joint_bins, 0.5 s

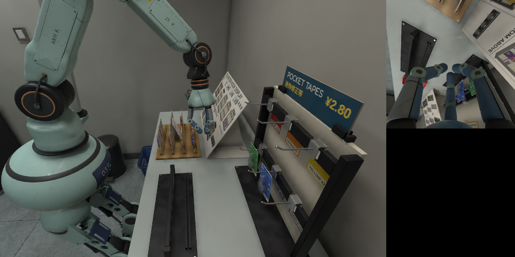R joints -8 20 109 -21 43 24, 464 6 171, 8 -22 -97, 100 0 8, 11, tips 0 -16 146, 10 6 147, -10 6 147. Torso joints 287. Base. Camera 400 -563 530, 3 85 -53, 100 -5 -2

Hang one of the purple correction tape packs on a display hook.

78 130 126 123 142 180 20 128 128 128 128 128 128 128 128 128 128 128 128 128
